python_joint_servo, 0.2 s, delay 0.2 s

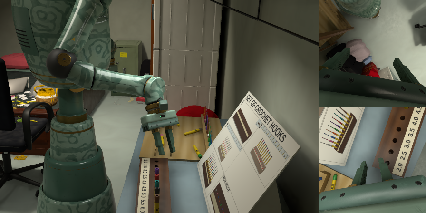R joints -42 11 28 114 21 -86 -70, 79 -523 77, -6 -49 -87, -99 12 -1, 30. L joints -6 3 -8 109 46 -125 53, 300 211 83, 0 0 -100, 0 100 0, 110. Torso joints 501. Base. Camera -597 -1326 566, 59 74 -31, 78 -62 2
right.servo_j([-0.740, 0.186, 0.480, 1.992, 0.370, -1.497, -1.220])
right.gripper.move(0.030)
left.servo_j([-0.113, 0.057, -0.146, 1.895, 0.796, -2.174, 0.920])
left.gripper.move(0.110)
torso.move(0.501)
base.move(0.000, 0.000, 0.000)

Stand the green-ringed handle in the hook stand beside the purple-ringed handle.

right.servo_j([-0.264, 0.269, 0.632, 1.646, 0.941, -1.884, -1.084])
left.servo_j([-0.115, 0.057, -0.145, 1.899, 0.797, -2.176, 0.920])
